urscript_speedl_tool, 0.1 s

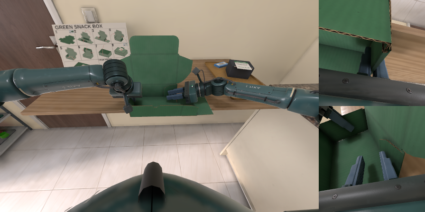R 51 326 430, -92 34 18, 19 1 98, 31. L -123 326 400, -1 86 52, -100 0 -2, 6. Base. Camera 1261, 0 68 73, 100 0 0

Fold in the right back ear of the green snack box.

speedl(in_tool([-0.058, -0.061, -0.175, 0.41, 0.00, -0.16]), a=5) # right
rq_move(182) # right
speedl(in_tool([0.000, 0.000, 0.000, 0.00, 0.00, 0.00]), a=5) # left
rq_move(255) # left
set_base([0.000, 0.000, 0.00])
